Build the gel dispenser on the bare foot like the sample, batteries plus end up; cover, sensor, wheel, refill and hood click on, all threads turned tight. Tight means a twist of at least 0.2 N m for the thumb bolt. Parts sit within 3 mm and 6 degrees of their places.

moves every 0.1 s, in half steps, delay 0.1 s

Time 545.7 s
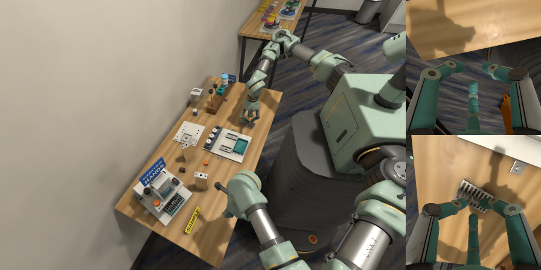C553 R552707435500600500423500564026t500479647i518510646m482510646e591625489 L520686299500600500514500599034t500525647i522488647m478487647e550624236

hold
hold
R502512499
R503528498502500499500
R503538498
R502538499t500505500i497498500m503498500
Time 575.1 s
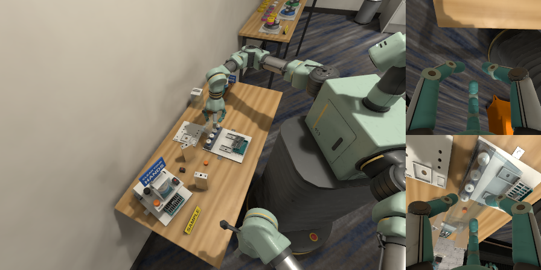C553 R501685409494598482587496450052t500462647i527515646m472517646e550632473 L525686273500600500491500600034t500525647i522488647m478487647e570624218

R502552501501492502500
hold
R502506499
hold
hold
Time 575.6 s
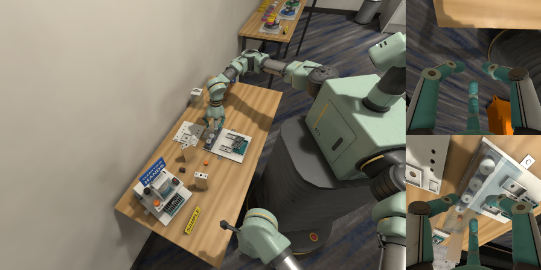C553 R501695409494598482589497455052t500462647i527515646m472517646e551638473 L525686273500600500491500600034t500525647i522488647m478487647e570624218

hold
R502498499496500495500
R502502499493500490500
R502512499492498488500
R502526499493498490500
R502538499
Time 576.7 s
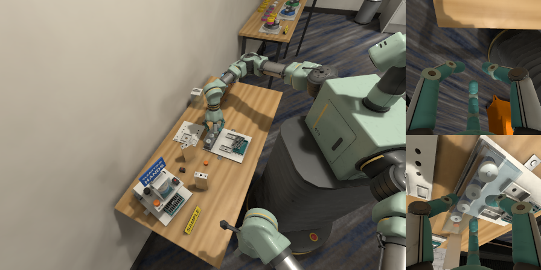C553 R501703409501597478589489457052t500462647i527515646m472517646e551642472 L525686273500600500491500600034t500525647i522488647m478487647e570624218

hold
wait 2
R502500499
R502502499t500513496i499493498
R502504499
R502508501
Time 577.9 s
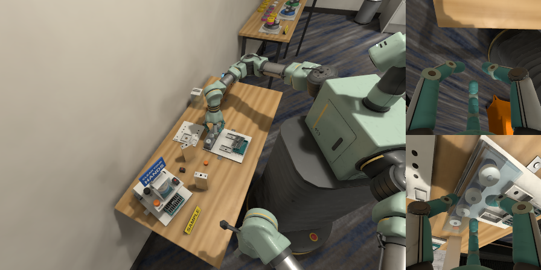C553 R501705409501597478589489456052t500462646i528515645m472517646e551643471 L525686273500600500491500600034t500525647i522488647m478487647e570624218

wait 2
R502502499t500521493i492489496m509487495
R501506498t500523492i489486495m512485494
R501506498t500524492m512484494
R502504499t500521493
hold
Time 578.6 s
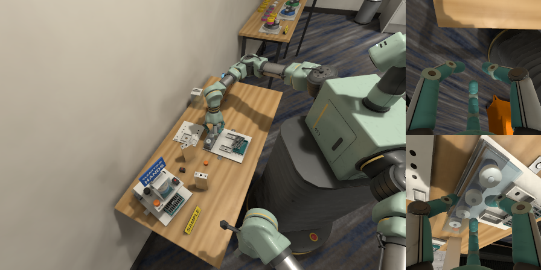C553 R501706409501597478589489456050t500462646i527515645m473516645e551644471 L525686273500600500491500600034t500525647i522488647m478487647e570624218

hold
R502510499
R502518499
R502526499i492486495m510484494
R502532499
R502534499t500520495i483491494m518489493
R502530501
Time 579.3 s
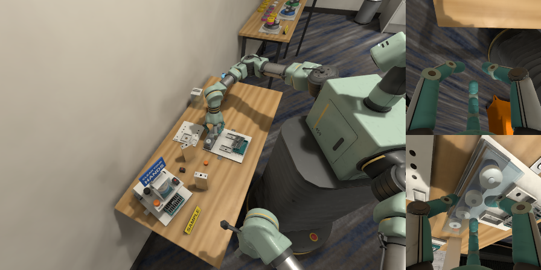C553 R501707408500597477589490456049t500463646i526515644m474516645e551645471 L526686272500600500491500600034t500525647i522488647m478487647e570624218

R502514499501498496500
R506498498
R508494498
hold
R506496498
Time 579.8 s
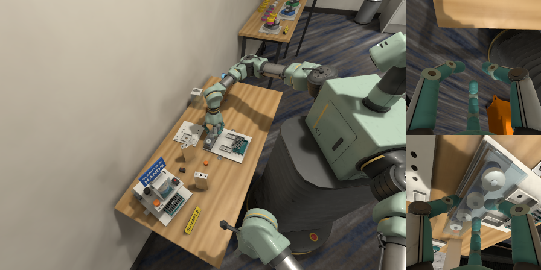C553 R501708409500598478590490457044t500465646i521518644m479518644e551645471 L525686273500600500491500600034t500525647i522488647m478487647e569624218

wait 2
Ri490489494m511488494
Rt500509498i495494497m506494497
R506494498t500501500i500500501m499500500
R504492499t500499500i501501500m499501500
R504490499t500498500i503501500m497501500
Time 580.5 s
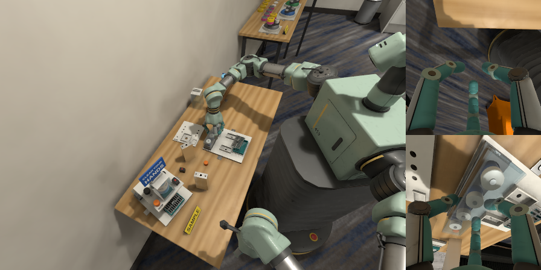C553 R501707409501598478590490457046t500463646i521518645m479518645e551644471 L525686273500600500491500600034t500525647i522488647m478487647e570624218

R504480499t500497500i504502500m496502500
R504462499t500493500i511505501m489504501
R504438499500488500500t500492500i512504501m488503501
R508416498502466501500t500495500i511502501m489502501
R520414490504442501500t500511500i493492501m506492501
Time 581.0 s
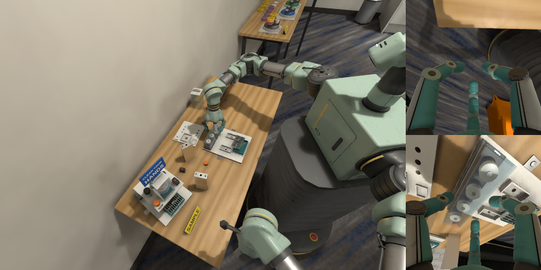C553 R502701408502598478591489460065t500454646i531522646m468522646e550642471 L525686273500600500491500600034t500525647i522488647m478487647e570624218

R542430481507422502500t500512500i492492501m508493501
R562452470509412501500t500512500i491493500m509493500
R577470466509406503500t500512500i490494500m510494500
R583480464509404503500t500512500i495497500m504497500
R587484463507404504500t500511500i496498500m504498500
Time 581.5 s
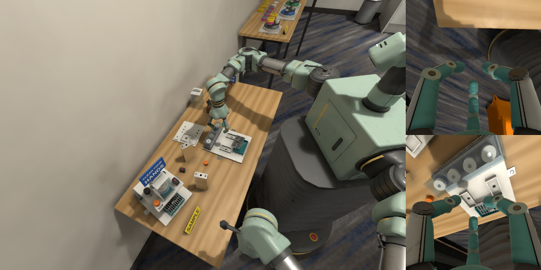C553 R512689404510599487599492514039t500470647i522513647m477513647e546633470 L525686273500600500491500600034t500525647i522488647m478487647e570624218

R589488462506404505500t500505500i497498500m504498500
R589492462506404506500t500502499i495497498m504497498
R578510468504408507500t500509496i486492494m514492494
R558538476504414507500t500504499i496498498m504498498
R536558487502430506500t500508497i491495496m509495496
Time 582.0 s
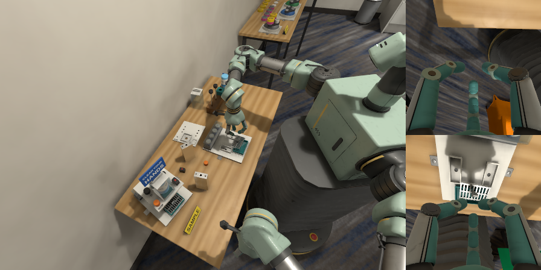C553 R528689397510599499569493572017t500482645i513507644m486508644e542629465 L525686273500600500491500600034t500525647i522488647m478487647e570624218

R519566494501454504500t500496502i507504503m494503503
R508552498501474502500
R504532501m493504504
hold
Rt500499501
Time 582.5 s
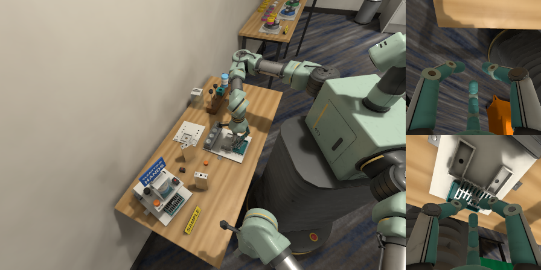C553 R531700396508600503547494588024t500480646i517510646m483510646e540633462 L525686273500600500491500600034t500525647i522488647m478487647e570624218

R502498499
hold
R500500500
R500512500
R501528502498500499500
R502538501
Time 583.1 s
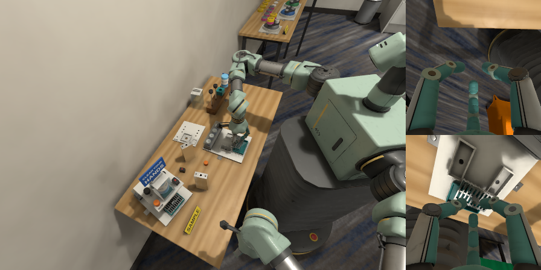C553 R531701396508600503547494588026t500479647i518511646m482510647e540634462 L525686273500600500491500600034t500525647i522488647m478487647e570624218

R502538501
R502526501
R502514499
hold
Rt500505500i498498501m504498500
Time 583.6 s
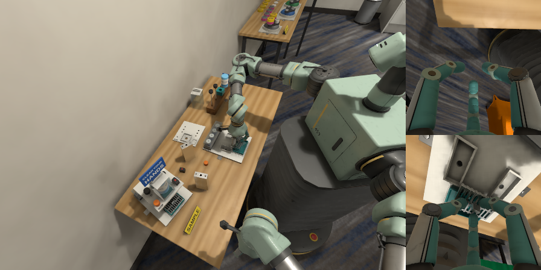C553 R531707396509600502547494588026t500479647i518511646m482510647e540638462 L525686273500600500491500600034t500525647i522488647m478487647e570624218

Rt500505500i497498501
Rt500505500i496498500m505497500
Rt500505500i495497500m505497500
Rt500505500i495497500m505497500
Rt500505500i495497500m505497500
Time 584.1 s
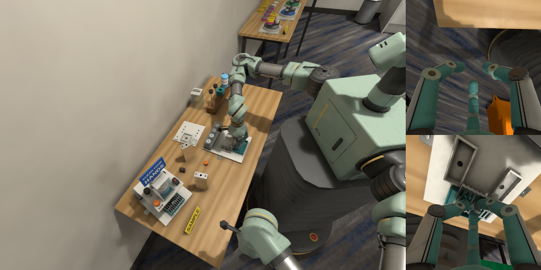C553 R531707395508600502547494588014t500486647i514508647m487507647e540638462 L525686273500600500491500600034t500525647i522488647m478487647e570624218

Rt500505500i495497500m505497500
Rt500505500i495497500m505497500
Rt500505500i499500500m501499499
Rt500502499i496498498m505498497
Rt500506496i490495494m511494493
Rt500509494i485491490m516491490
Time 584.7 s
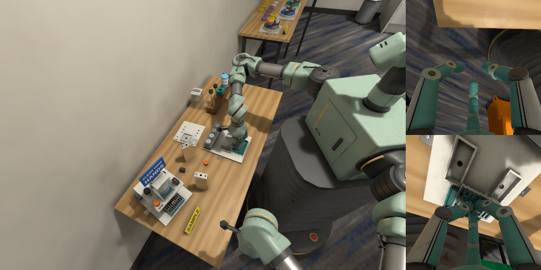C553 R531707396509600502547494588004t500492647i510506647m490505647e540638462 L525686273500600500491500600034t500525647i522488647m478487647e570624218

R502496501t500511493i484491489m517491489
R502476501t500510494i484491490m516492490
R504454499
R514428483502496499500i485492491
R524422468504492499500
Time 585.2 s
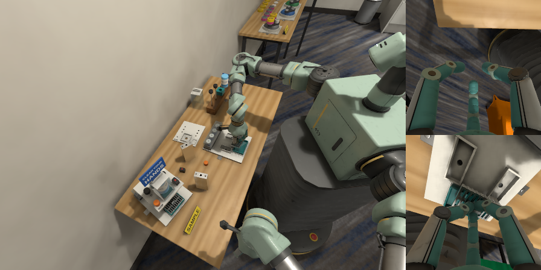C553 R531705396509600502547494588001t500493646i509504646m492504646e540636463 L525686273500600500491500600034t500525647i522488647m478487647e570624218

R524456468
R517498480
R508518493502498499500
hold
R502506501m516493491
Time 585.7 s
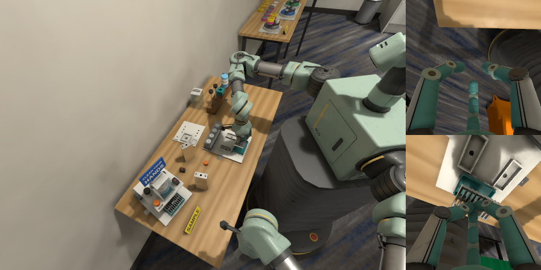C553 R535698391509599504544492590001t500493645i509504646m492504646e536633458 L525686272500600500491500600034t500525647i522488647m478487647e570624218

hold
hold
hold
R501510498501498502500
R501524498503496503500i484493490m516494490
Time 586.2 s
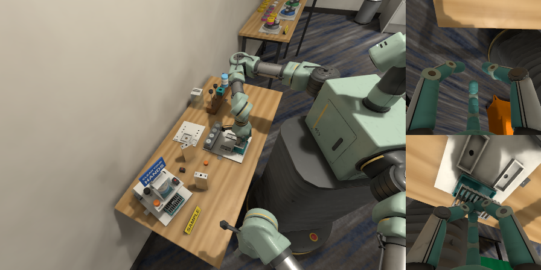C553 R535699391509599504544492590001t500493645i509504646m492504647e536634458 L525686273500600500491500600034t500525647i522488647m478487647e570624218

R501538498
R502542499
R502532499
hold
hold
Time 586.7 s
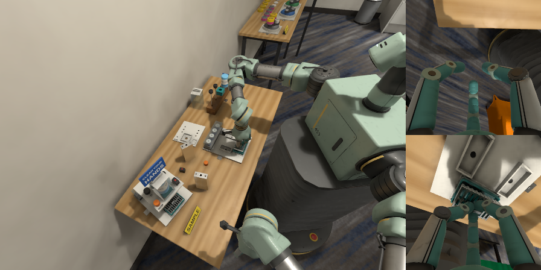C553 R535706391508600506542491590001t500493645i509504646m492504646e535637456 L525686272500600500491500600034t500525647i522488647m478487647e570624218

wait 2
R502498501
R503498503500502500500
R503500503
hold
R502502501
